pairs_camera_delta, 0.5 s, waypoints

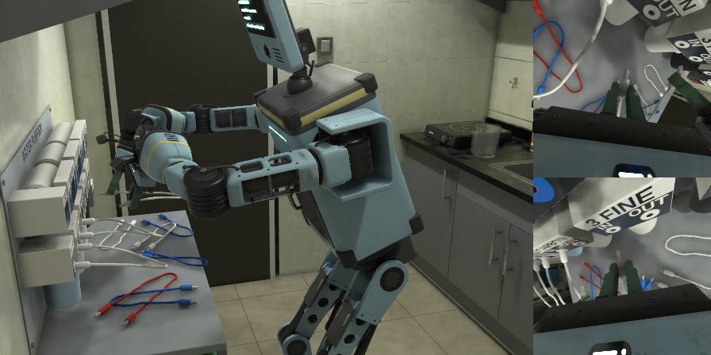R -454 39 1601, -34 93 -12, -23 4 97, 14. L -372 68 1517, -36 81 47, -42 -59 69, 14. Base. Camera 1532, -1 -95 -31

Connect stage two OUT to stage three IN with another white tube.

R: position x=-23 y=+20 z=-10 rotation rx=+0.0 ry=+0.0 rz=+0.3 grip=-14 | L: position x=-74 y=+22 z=-13 rotation rx=-3.1 ry=+5.2 rz=+11.1 grip=-14 | base forward=+0 left=+0 turn_left=+0.0
